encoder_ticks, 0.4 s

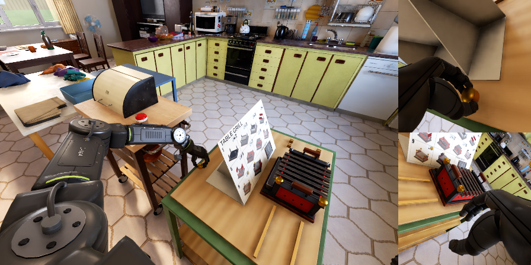R joints 113 86 -126 130 73 -37 15, 432 -255 215, 9 6 -99, 81 57 11, 40, tips 12 13 104, 20 66 105, 6 66 105, -9 34 55, -18 32 50. L joints 70 66 -98 82 120 -34 -56, 526 340 69, 2 -3 -100, -64 76 -3, 19, tips 13 -21 104, 20 -54 106, 6 -52 105, -8 -36 48, -19 -34 44. Torso joints 734. Base. Head 36 38. Camera 124 57 656, 63 46 -62, 59 -81 0
3339,3028,617,3532,2873,1626,2223,40,12,13,104,20,66,105,6,66,105,-9,34,55,-18,32,50,2844,2796,938,2986,3418,1660,1409,19,13,-21,104,20,-54,106,6,-52,105,-8,-36,48,-19,-34,44,734,0,0,2048,2459,2483

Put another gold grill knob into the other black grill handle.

3339,3027,617,3530,2875,1624,2221,41,12,13,104,20,66,105,6,67,105,-9,34,55,-18,32,50,2846,2795,937,2986,3416,1660,1412,5,14,-29,102,19,-49,104,5,-51,104,-8,-36,48,-18,-34,44,734,-13,-79,2119,2457,2484
